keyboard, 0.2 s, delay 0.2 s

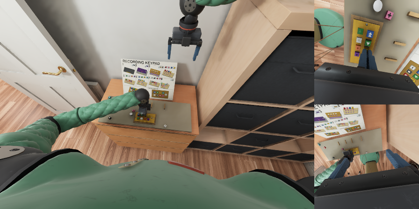R 119 343 496, 0 100 0, 100 0 -10, 110. L -87 738 400, 0 100 0, 13 0 99, 3. Camera 803, 0 84 54, 100 0 0

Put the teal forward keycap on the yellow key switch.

R> s1 L> a28 r2 w16 e3 z21
